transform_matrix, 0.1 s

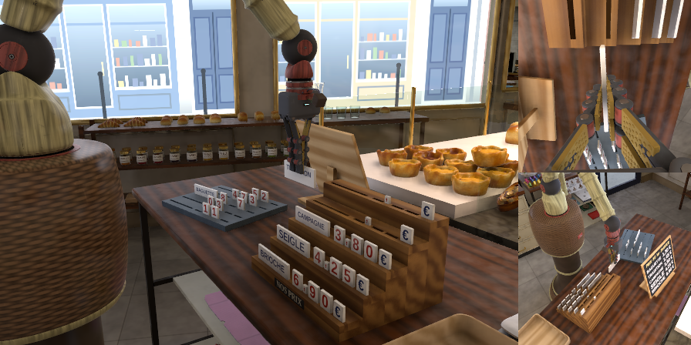R 587 -205 210, 1 1 -100, -100 8 -1, 5. Base. Camera -116 -1021 473, 56 79 -25, 81 -58 -2
matrix: -0.081 -0.997 0.011 0.587 -0.997 0.081 0.011 -0.205 -0.011 -0.010 -1.000 0.210; gripper: 0.005
base: 0.000 0.000 0.000

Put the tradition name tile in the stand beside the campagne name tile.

matrix: -0.107 -0.994 0.014 0.578 -0.994 0.108 0.001 -0.263 -0.002 -0.013 -1.000 0.217; gripper: 0.000
